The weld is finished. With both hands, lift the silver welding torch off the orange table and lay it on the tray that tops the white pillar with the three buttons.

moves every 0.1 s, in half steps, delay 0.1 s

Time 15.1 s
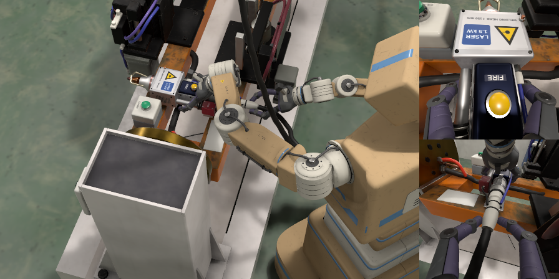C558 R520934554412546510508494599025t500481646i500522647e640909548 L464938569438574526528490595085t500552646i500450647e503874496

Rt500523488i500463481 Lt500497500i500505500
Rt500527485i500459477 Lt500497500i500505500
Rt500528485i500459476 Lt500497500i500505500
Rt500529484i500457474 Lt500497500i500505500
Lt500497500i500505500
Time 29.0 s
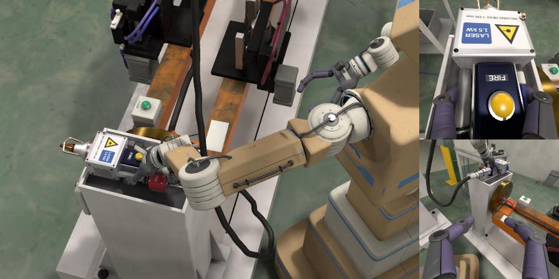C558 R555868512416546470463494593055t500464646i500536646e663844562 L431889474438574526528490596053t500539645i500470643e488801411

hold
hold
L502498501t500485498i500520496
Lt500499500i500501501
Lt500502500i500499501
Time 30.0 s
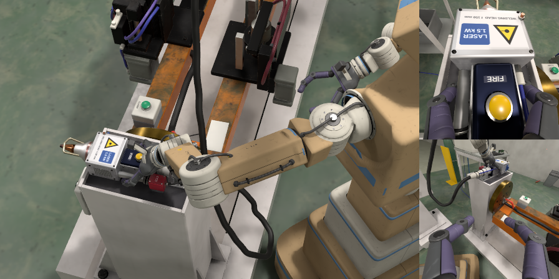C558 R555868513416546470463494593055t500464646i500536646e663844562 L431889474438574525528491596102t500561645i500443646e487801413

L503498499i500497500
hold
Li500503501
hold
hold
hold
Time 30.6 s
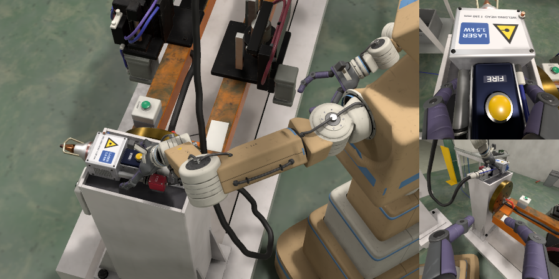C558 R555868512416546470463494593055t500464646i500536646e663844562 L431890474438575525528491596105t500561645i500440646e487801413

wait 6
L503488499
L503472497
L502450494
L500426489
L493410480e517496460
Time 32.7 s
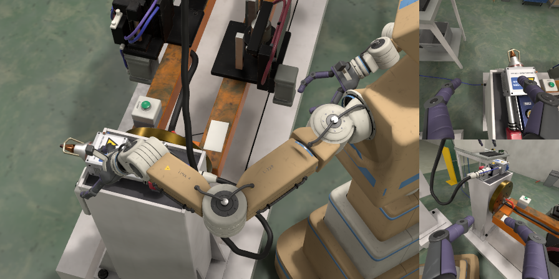C558 R555868512416546470463494593055t500464646i500536646e663844562 L413855449439574527528489595105t500561645i500440647e498800395

hold
L503496499
hold
hold
hold
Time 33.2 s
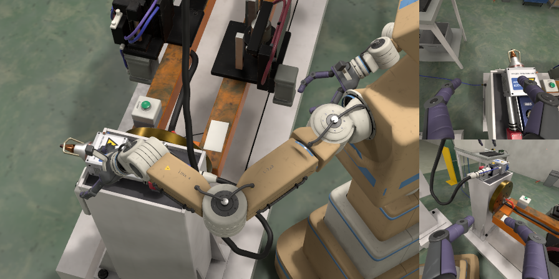C558 R555868512416546470463494593055t500464646i500536646e663844562 L413854449438574526528489595105t500561645i500440647e498800395

hold
hold
hold
hold
hold
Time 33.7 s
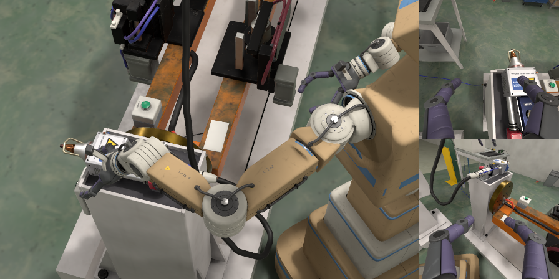C558 R555868512416546470463494593055t500464646i500536646e663844562 L413854449438574526528489595105t500561645i500440647e498800395

done
